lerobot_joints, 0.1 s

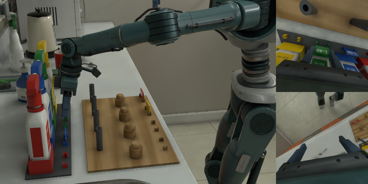R joints 121 50 -95 115 -64 98 -114, 370 -190 317, 0 0 -100, 0 100 0, 110. L joints 88 38 -108 61 -90 64 -137, 618 328 60, 19 6 -98, -30 95 0, 49. Torso joints 491. Base. Camera 240 1368 569, 12 -92 -38, -99 -13 0
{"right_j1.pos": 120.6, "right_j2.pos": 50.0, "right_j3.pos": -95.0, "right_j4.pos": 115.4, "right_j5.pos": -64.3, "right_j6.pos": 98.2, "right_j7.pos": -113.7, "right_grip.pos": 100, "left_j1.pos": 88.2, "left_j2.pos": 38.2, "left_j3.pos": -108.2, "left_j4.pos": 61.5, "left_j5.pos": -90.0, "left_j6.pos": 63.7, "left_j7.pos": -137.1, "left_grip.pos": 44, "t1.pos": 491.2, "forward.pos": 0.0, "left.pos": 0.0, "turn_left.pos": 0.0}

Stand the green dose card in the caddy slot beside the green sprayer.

{"right_j1.pos": 120.6, "right_j2.pos": 50.0, "right_j3.pos": -95.0, "right_j4.pos": 115.4, "right_j5.pos": -64.3, "right_j6.pos": 98.2, "right_j7.pos": -113.6, "right_grip.pos": 100, "left_j1.pos": 87.5, "left_j2.pos": 38.0, "left_j3.pos": -108.3, "left_j4.pos": 61.0, "left_j5.pos": -90.1, "left_j6.pos": 63.1, "left_j7.pos": -137.3, "left_grip.pos": 35, "t1.pos": 491.2, "forward.pos": 0.2, "left.pos": 0.0, "turn_left.pos": 0.0}
